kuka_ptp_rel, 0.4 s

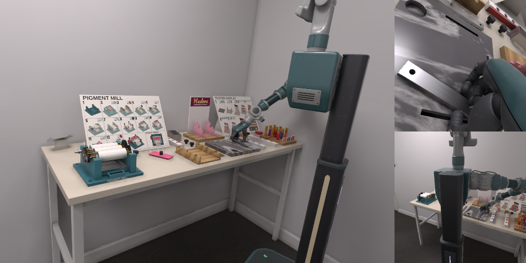R joints 79 66 -121 104 96 -17 -34, 438 -212 817, 0 -2 -100, 51 86 -1, 17, tips 17 24 106, 17 69 108, 6 43 74, -10 40 66, -21 39 60. Torso joints 761. Base. Camera -183 1104 1213, 56 -79 -24, -80 -60 9

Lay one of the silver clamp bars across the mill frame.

PTP_REL {A1 -0.38, A2 -0.12, A3 0.05, A4 -0.24, A5 0.17, A6 0.26, A7 -0.32}
GRIP(10.2)
SET_thumb({thumb_x 0.5, thumb_y 4.0, thumb_z 0.0})
SET_index({index_x 0.0, index_y -5.3, index_z 0.1})
